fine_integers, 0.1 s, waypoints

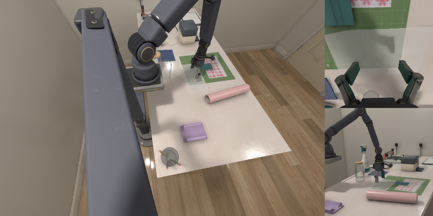R 455 159 46, 0 0 -100, 1 -100 0, 96. Camera 121 -397 637, 8 46 -89, 99 -17 0
45542,15867,4584,31396,157,50,9600

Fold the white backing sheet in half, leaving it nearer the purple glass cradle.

45541,15866,3083,31395,157,46,9600
